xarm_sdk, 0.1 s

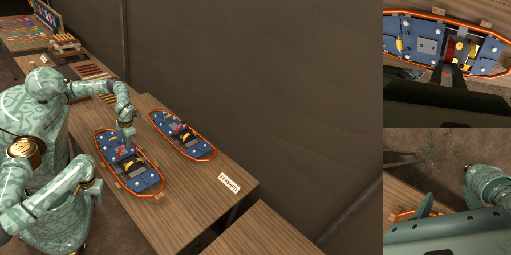R 358 -372 952, 0 -1 -100, -99 13 0, 66. L 481 -62 982, 0 1 -100, 55 -84 -1, 21. Base. Camera 572 -970 1829, 19 76 -62, 98 -14 12
right.set_servo_cartesian([358.2, -372.3, 951.6, -179.9, -0.3, -97.5])
right.set_gripper_position(509)
left.set_servo_cartesian([480.8, -62.0, 982.1, -179.7, -0.2, 33.3])
left.set_gripper_position(162)
base.move(0.0, 0.0, 0.0)

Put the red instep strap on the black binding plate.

right.set_servo_cartesian([358.1, -371.8, 951.9, -179.9, -0.3, -97.6])
left.set_servo_cartesian([481.7, -62.2, 976.5, -180.0, 0.0, 33.2])
left.set_gripper_position(0)
base.move(0.0, 0.2, 0.0)
